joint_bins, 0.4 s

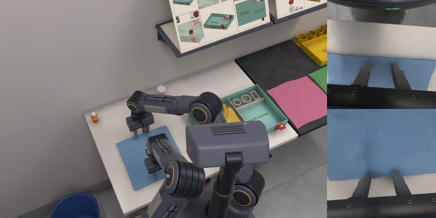R joints -32 52 -5 72 -15 66 37, 519 31 31, 0 0 -100, 2 100 0, 43. L joints -91 44 -68 123 29 52 5, 301 38 31, 0 0 -100, 2 100 0, 41. Torso joints 406. Base. Camera -293 269 1274, 57 -24 -79, -42 -91 -2

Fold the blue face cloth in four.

130 133 127 131 127 120 128 99 136 132 137 132 134 117 123 94 128 128 128 128
